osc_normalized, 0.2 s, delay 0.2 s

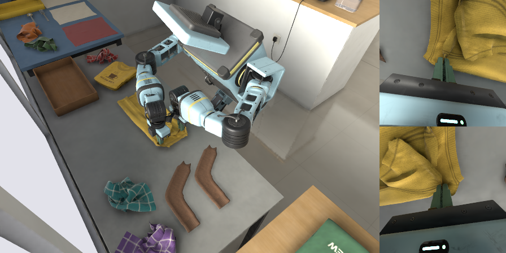R 524 112 29, 0 -1 -100, -7 100 -1, 2. L 400 107 32, 0 1 -100, 6 -100 -1, 3. Base. Camera 831 760 954, -38 -52 -76, -81 59 0

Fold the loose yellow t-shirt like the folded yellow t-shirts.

[0.002, -0.016, 0.071, 0.014, 0.000, 0.000, 1.00, 0.003, -0.015, 0.071, 0.015, 0.011, 0.000, 1.00, 0.000, 0.000, 0.000]
